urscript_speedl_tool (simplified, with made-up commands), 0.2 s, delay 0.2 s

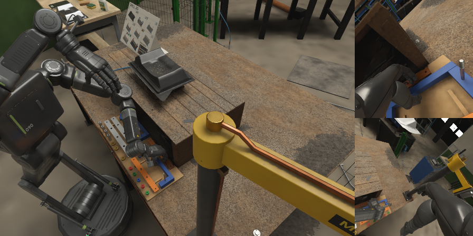R -271 452 594, -1 100 0, 94 1 -33, 96, tips 15 -12 123, 21 106 124, 4 106 125, -13 107 122, -28 104 102. L -155 1060 679, 0 100 0, -81 0 -59, 37, tips 15 -21 124, 24 -73 125, 7 -73 125, -10 -40 66, -21 -39 60. Base. Camera 1090, -4 73 69, 100 5 0

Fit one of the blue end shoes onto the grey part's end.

right: speedl(in_tool([0.000, 0.000, 0.000, 0.00, 0.00, 0.00]), a=5)
right: rq_move(0)
right: set_thumb([0.000, 0.000, 0.000])
right: set_index([0.000, 0.000, 0.000])
right: set_middle([0.000, 0.000, 0.000])
right: set_ring([0.000, 0.000, 0.000])
right: set_little([0.000, 0.000, 0.000])
left: speedl(in_tool([0.000, 0.000, 0.000, 0.00, 0.00, 0.00]), a=5)
left: rq_move(186)
left: set_thumb([0.000, -0.005, 0.000])
left: set_index([0.000, 0.010, 0.000])
left: set_middle([0.000, 0.010, 0.000])
left: set_ring([0.000, 0.000, 0.000])
left: set_little([0.000, 0.000, 0.000])
set_base([0.000, 0.000, 0.00])
